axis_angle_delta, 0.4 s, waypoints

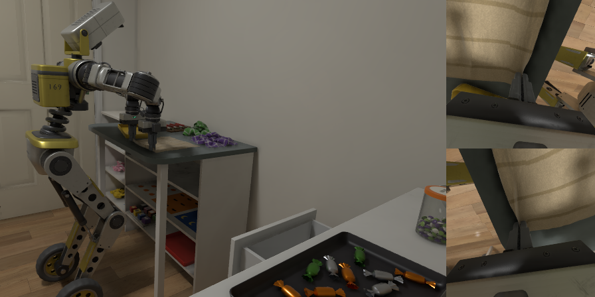R 258 -283 819, 1 0 -100, 100 -1 1, 2. L 260 -77 821, 0 0 -100, -100 1 0, 2. Base. Camera -371 -1455 1142, 65 73 -23, 76 -65 7

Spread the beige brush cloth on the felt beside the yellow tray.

right position: 0.2 -0.1 3.7; rotation: -0.88 0.47 0.00 0.5; gripper: 0.4
left position: 0.2 0.0 3.6; gripper: 0.4
base: 0.0 0.0 0.0
